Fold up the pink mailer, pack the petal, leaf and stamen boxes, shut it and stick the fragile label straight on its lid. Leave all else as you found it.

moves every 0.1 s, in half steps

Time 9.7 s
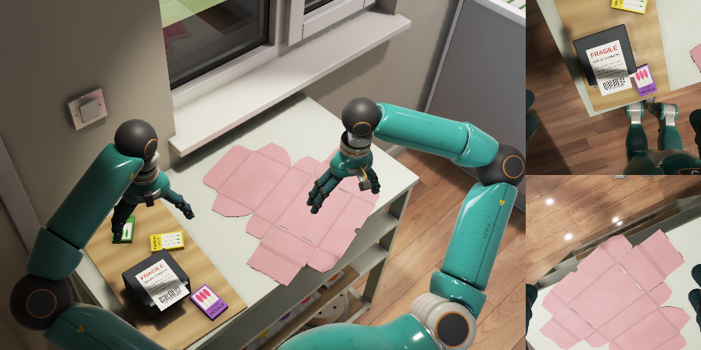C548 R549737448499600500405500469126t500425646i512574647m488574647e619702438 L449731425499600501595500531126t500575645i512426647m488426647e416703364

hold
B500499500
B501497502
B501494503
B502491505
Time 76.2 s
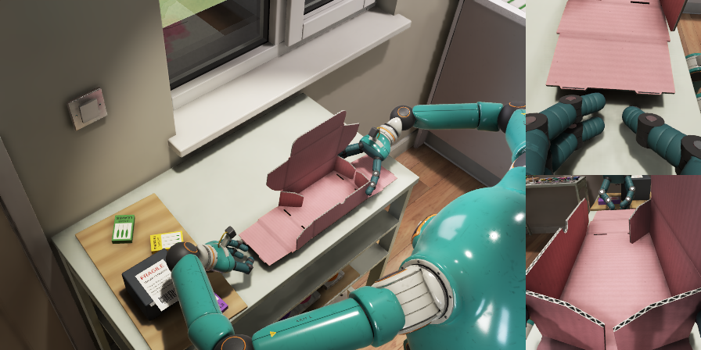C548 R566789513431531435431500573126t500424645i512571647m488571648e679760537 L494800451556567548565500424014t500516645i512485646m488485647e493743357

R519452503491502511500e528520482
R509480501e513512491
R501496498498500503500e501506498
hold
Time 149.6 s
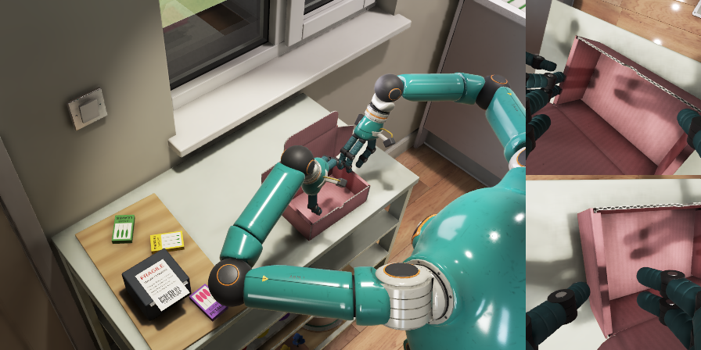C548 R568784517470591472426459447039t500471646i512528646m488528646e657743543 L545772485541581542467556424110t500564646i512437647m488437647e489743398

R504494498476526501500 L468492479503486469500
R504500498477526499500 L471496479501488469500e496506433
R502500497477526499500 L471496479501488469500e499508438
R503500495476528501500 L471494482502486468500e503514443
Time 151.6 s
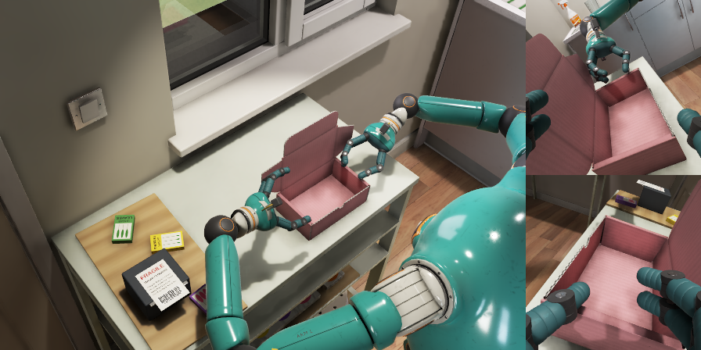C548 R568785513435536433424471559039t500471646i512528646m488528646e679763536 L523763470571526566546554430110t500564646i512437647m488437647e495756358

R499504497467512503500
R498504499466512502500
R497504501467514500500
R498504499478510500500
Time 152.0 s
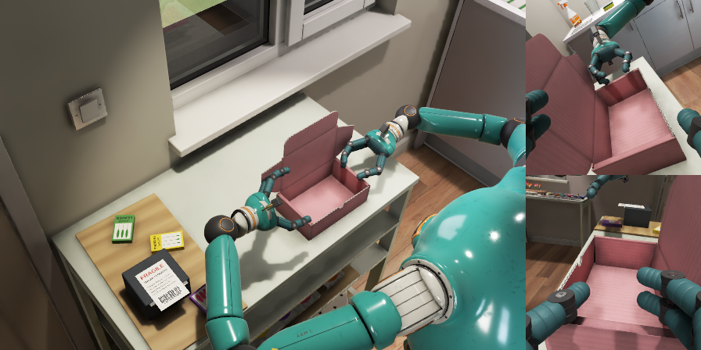C548 R567785513428519433431487571039t500471646i512528646m488528646e681771531 L523764470571526566546554430110t500564646i512437647m488437647e495756358

hold
hold
R497510498500506500500e508498498 L478488531505506503500t500493500i500506500m500505500
R495520497500512500500 L456474562511510509500t500487500i500512500m500511500
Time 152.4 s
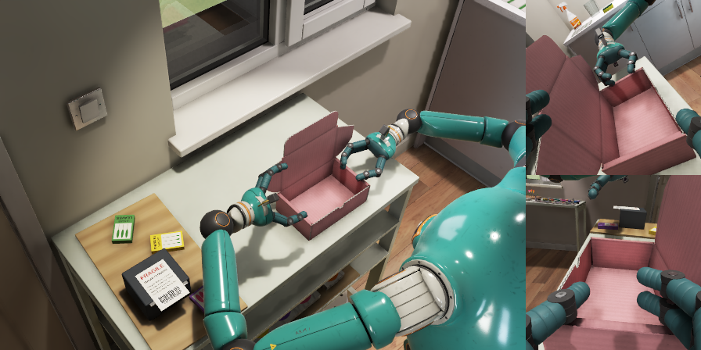C548 R567786512425517436434488574039t500471646i512528646m488528646e682772531 L520761475572525564542557430104t500561646i512440647m488440647e494757362

R496524500 L449470572513510513500t500488500i500512500m500511500e483504594
R500522500500504500500 L454472568514510511500t500492500i500512500m500511500e487498591
R501520498 L475478565512508510500t500496500i500512500m500511500e494498584
R500526500 L499484564509506508500t500496500i500512500m500511500e498498573
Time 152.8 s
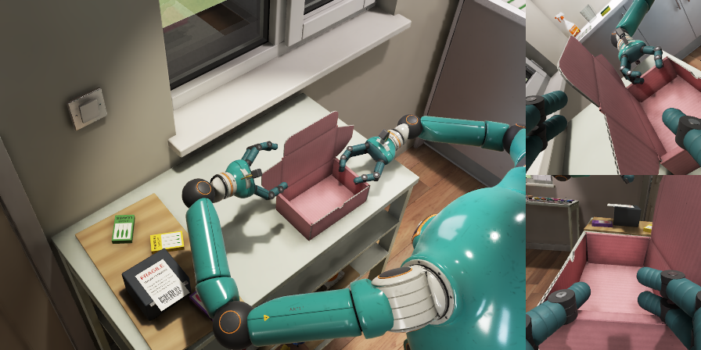C548 R566789512423517438436487576039t500472645i512528646m488529646e683773529 L513756490575526561532567433079t500551646i512455647m488454647e491758382

R502526501t500499500 L520488561506502506500t500495500i500512500m500511500
L535496553505500503500t500492500i500505500m500512500
R502526501t500498500 L541498548505500503500t500491500i500505500m500505500
L542502541504502505500t500491500i500504500m500505500
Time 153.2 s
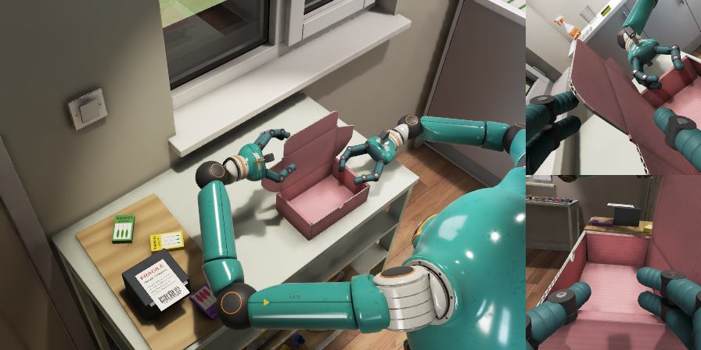C548 R566789512423517438436487576039t500472645i512528646m488529646e683774529 L521755501575526561529570435061t500542646i512464647m488464647e492759393

Rm500499501 L527502524512504510500i500501500m500501500
L508504505522506517500t500492499i500507499m500509499
Rt500497501m500498501 L500504496528508520500t500497500i500502500m500502500
Rm500498500 L500502496528510523500t500492499i500507499m500506499e500506496
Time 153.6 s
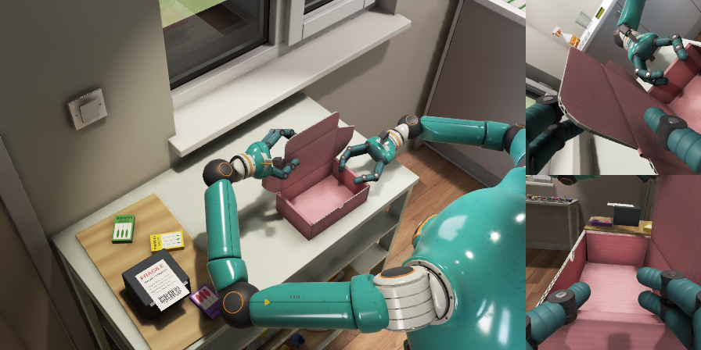C548 R566789512423517438436486576040t500472645i512528646m488529647e683773529 L524755502575526561515583447049t500535645i512468646m488469647e493762395

L502502497526510522500t500499500i500499500m500498500
L503502495526510522500
L503502492526510522500
Rm500498499 L505502492526510522500
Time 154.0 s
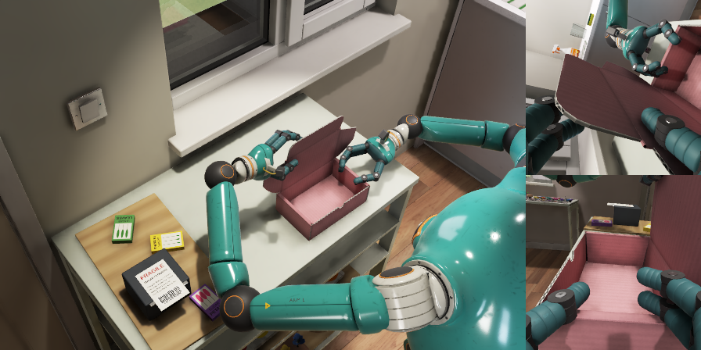C548 R566789512423517438436487576040t500471645i512528646m488529647e683773529 L525756500575526561496593464048t500533645i512467646m488468646e494763394

L505504492528510520500i500499500
L505508492528510520500t500502500
Rm500498500 L506512490528510523500t500503501
L506516490528510523500i500501500e504512486
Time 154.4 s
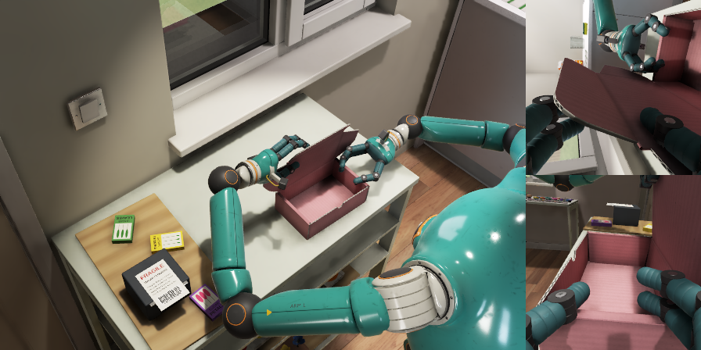C548 R566789512423517438436487576040t500471646i512528646m488528646e683773529 L527757497575526561479597485048t500531645i512465647m488468646e495767392

Rt500497500 L508524488528510523500
L508536488526510522500t500506501i500503500
Rm500497500 L508548491520508517500t500507501
L505558496511504509500t500507501i500509500
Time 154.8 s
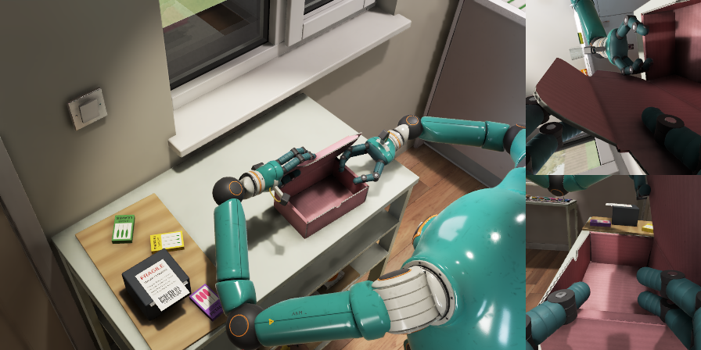C548 R566789512423517439437487576040t500471645i512528646m488529646e683773529 L529763494575525561466594502055t500534646i512455647m488468646e497771389

L501566503498500499500t500501500i500503500m500501500
L496568507487496491500t500491498i500509499m500506499
Ri500501500 L492556509478494486500t500480495i500518498m500513497
L495540508475492484500t500472490i500528496m500520495
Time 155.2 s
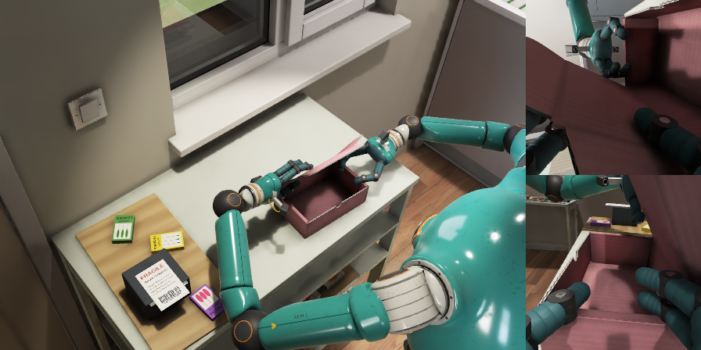C548 R566789512423517439437487576039t500472645i512526646m488529647e683774529 L528774495575525561474596492038t500522643i512457646m488476645e500777388

Rt500496501i500503501 L497524505483494489500t500508501i500514500m500494501
Lt500518504i500510500
L498512506t500523505i500509500
Ri500503500m500496500 Lt500509502i500511500
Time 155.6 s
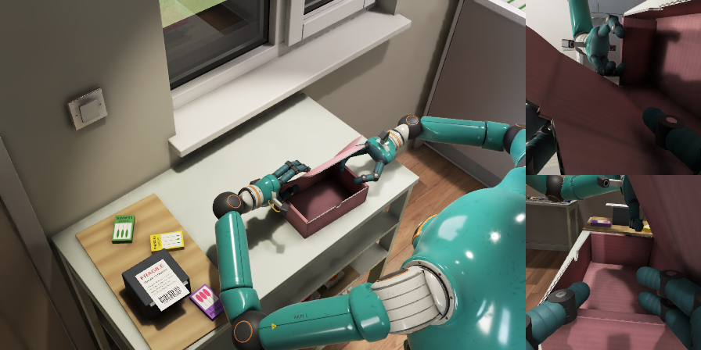C548 R566789512423517439437487576040t500471646i512527647m488529647e683774529 L528776495574526562477596487054t500536646i512461647m488468646e500777387

L501508503498502499500t500501500i500512499
Rm500496500 Li500513499
Rt500496500 L501508506t500498499i500514498
Rm500495500 Li500515498
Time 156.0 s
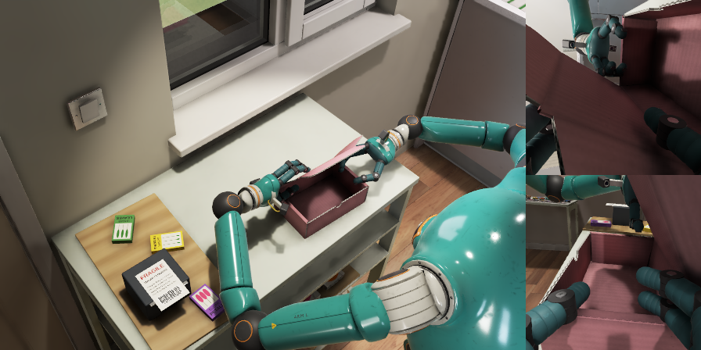C548 R566789512423517439437487576040t500471646i512527647m488529647e683774529 L528776495575526562477597487052t500535645i512463647m488467646e500777388

Lt500499500
R499502502500500500500i500503499 L498502503500500500500i500514498
Li500514498
R499504502 Li500514498
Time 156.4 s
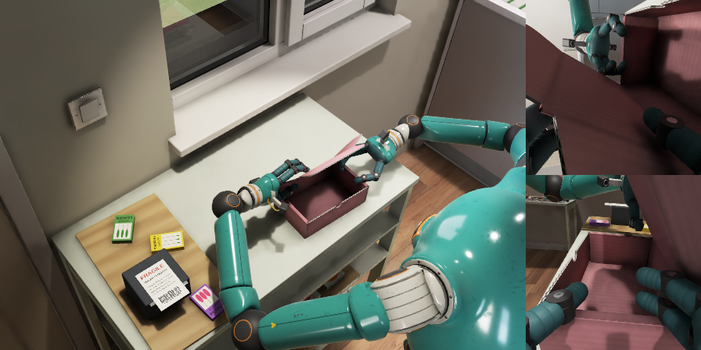C548 R566789513422517439437487577041t500469645i512527646m488527647e684773529 L528775496574526562477597487050t500534646i512466647m488467646e500777388

Ri500504500m500497499
hold
Rm500498499 L501506498i500512497
R503516499498496499500t500499500 L494504484492500495500
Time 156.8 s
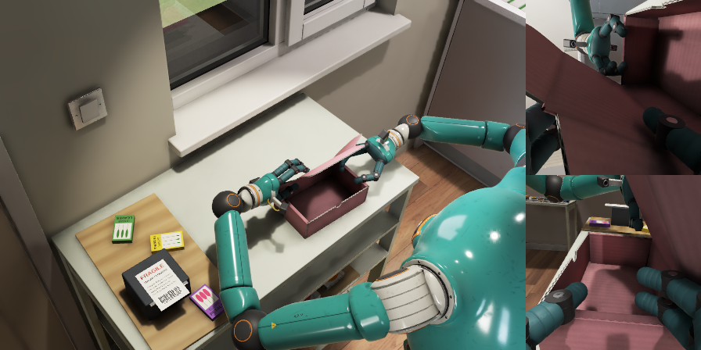C548 R566789513423517439437487576041t500469645i512528646m488526646e683774529 L528775495575525562478597487049t500534646i512469647m488467646e500777387

R504528498497494498500m500499500 L483500468483498489500
R506530499 L477492459481496488500
R504530500t500499501m500499500 L471484456484496488500i500505499
L464478456484496488500i500502499
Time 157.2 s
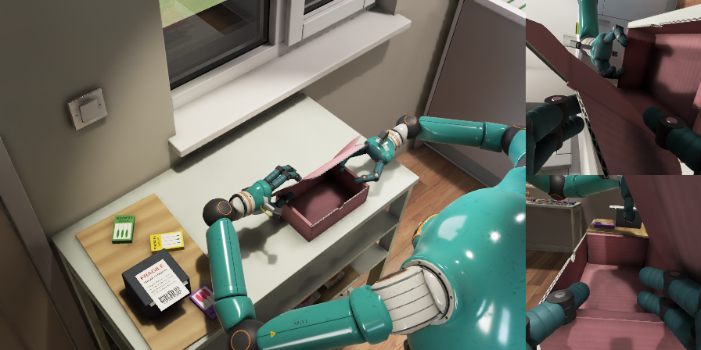C548 R566789512424516436435487575041t500471645i512530646m488528647e682774529 L522772486575526561487596475046t500534646i512475645m488467646e498774381

R503528502500502496500 L459480457484496488500i500500499
R503512499507500493500i500501501 L449496465491500496500i500498500
R502488497516498494500i500500501 L441516477500508507500i500498500e490482501
R498474492524496496500 L438530489505512515500i500497501
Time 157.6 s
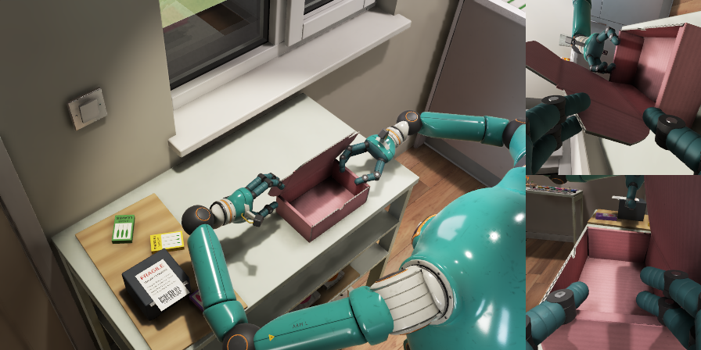C548 R566787511426524437433483572042t500470646i512531647m488527647e683771531 L511773479576529558486595470047t500534646i512473645m488467647e496770376

R493468486530494498500t500499500i500498500m500499499 L439536494507514519500i500495501
R492478483534490496500t500501500i500498500m500501500 L443540497509514520500i500495501
R493488486534488496500 L444540498507514519500
R491492487535488497500e482454521 L462528500504510512500
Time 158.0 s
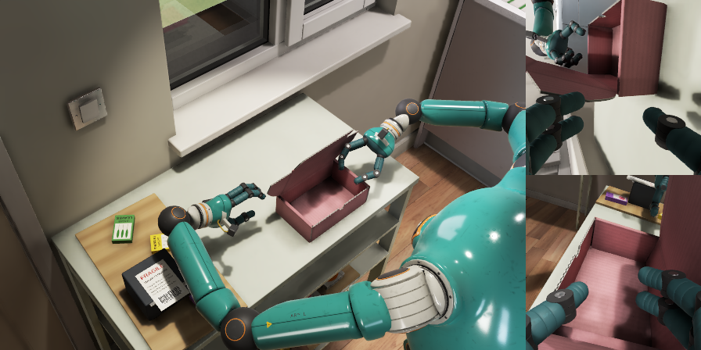C548 R565783508431542440428468561041t500470646i512529647m488527646e680761536 L499781478577537552471593478050t500534646i512468646m488467647e495768384

R493494486535488497500m500501500 L487512501
R492496483535488497500
R492498483535488497500
R491498485535488497500 L500502500
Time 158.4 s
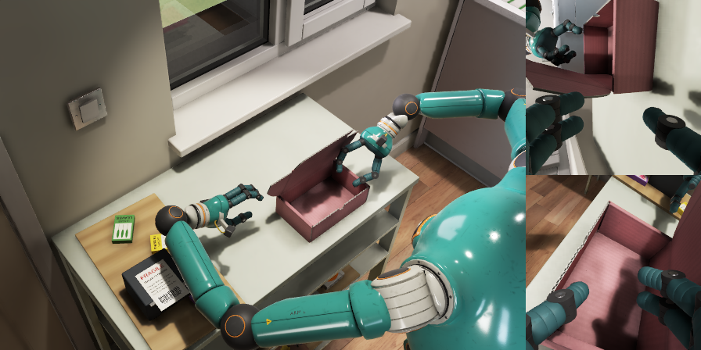C548 R563783505437558448422455543041t500470646i512529647m488528646e675752540 L498782478577538551469593478050t500534646i512468647m488467647e495767386

R489498484534488496500
R490498482534486496500
R490500482535486497500
R491502485534486496500
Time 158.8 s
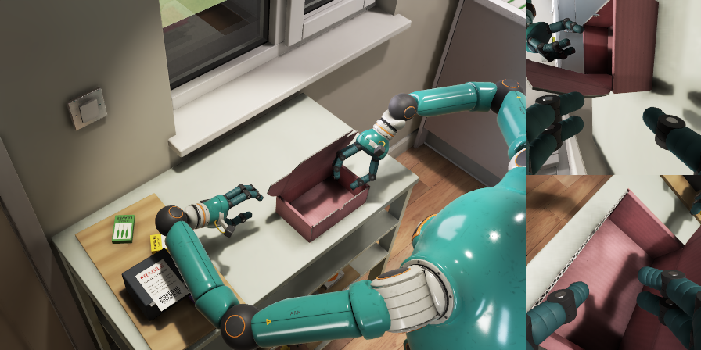C548 R561783501444572460417448522041t500470646i512529647m488528646e667746542 L498782478577538551469593478050t500534646i512468647m488467647e495767386

R491502485530482493500
R489502484528480490500
R487504482528478487500
R488504485528478487500
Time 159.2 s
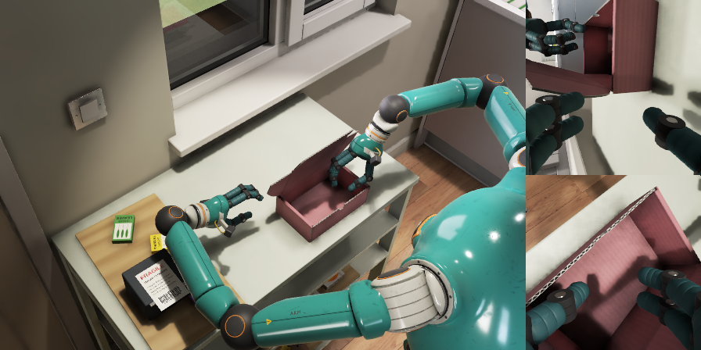C548 R559783498456584469412453497041t500470646i512529647m488528646e655743543 L498782478577538551469593478050t500534646i512468647m488467647e495767386

R488506485528478487500
R488506485528478487500
R488508485526478488500
R489508484526478488500
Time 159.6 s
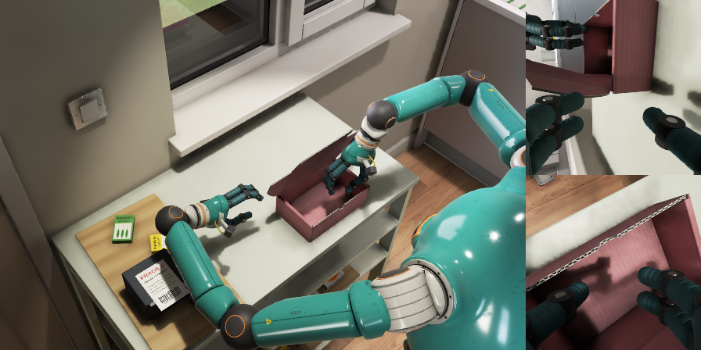C548 R557785495468593481411464473041t500470646i512529647m488528646e642739542 L498782478577538551469593478050t500534646i512468647m488467647e495767386

R488508485528478487500
R488508485529478488500
R491508485526478488500
R494504491517486492500
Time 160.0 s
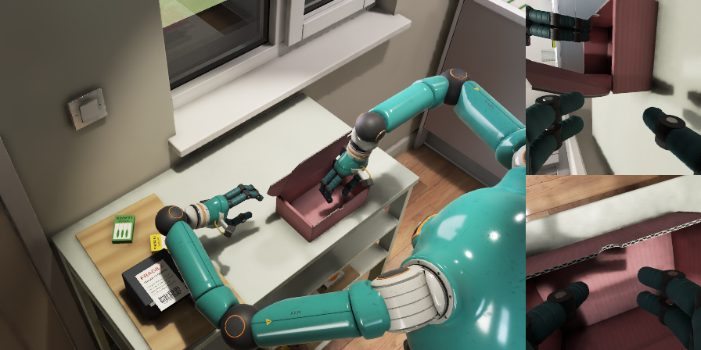C548 R555787492478598497414479453041t500470646i512529647m488528646e628735539 L498782478577538551469593478050t500534646i512468647m488467647e495767386

R498502496507494497500
L500500500
hold
hold
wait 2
